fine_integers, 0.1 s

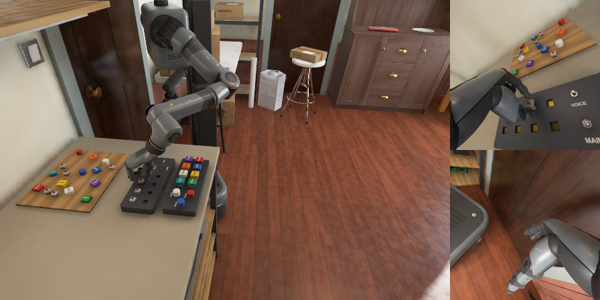R 28 -368 569, -25 1 -97, 97 0 -25, 96, tips 17 -13 122, 29 106 123, 6 107 125, -18 107 121. L 285 585 854, 5 0 -100, -99 14 -5, 10, tips 16 -28 123, 25 -66 125, 6 -44 72, -13 -40 64. Base. Camera 271 1337 1468, -30 -76 -58, -93 36 1
2811,-36791,56852,-20843,-20866,2546,9600,1685,-1271,12193,2906,10597,12349,560,10701,12461,-1797,10681,12108,28524,58532,85401,-20411,23392,-443,981,1632,-2836,12338,2520,-6554,12467,560,-4379,7230,-1315,-4013,6418,0,0,0

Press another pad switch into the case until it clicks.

2812,-36794,56837,-20843,-20864,2545,9600,1682,-1267,12195,2905,10593,12351,560,10697,12462,-1797,10676,12109,28521,58540,85590,-20408,23390,-442,1111,1638,-2740,12395,2466,-6570,12513,560,-4378,7464,-1317,-4026,6652,0,0,-1
